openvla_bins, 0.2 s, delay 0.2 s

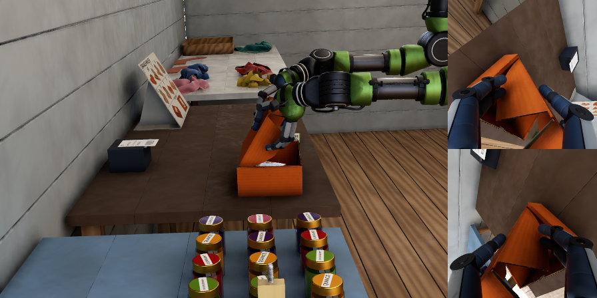R 121 -92 1736, -55 84 0, 63 41 65, 53, tips 0 -36 145, 12 34 146, -12 35 146. L 104 -34 1530, -51 69 52, -55 -72 42, 53, tips 0 36 146, 12 -34 147, -12 -34 146. Base. Camera 1326, -5 -96 -27

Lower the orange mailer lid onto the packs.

133 135 131 129 123 146 83 128 128 128 128 128 128 128 128 128 132 135 129 129 122 146 101 128 128 128 128 128 128 128 128 128 128 128 128
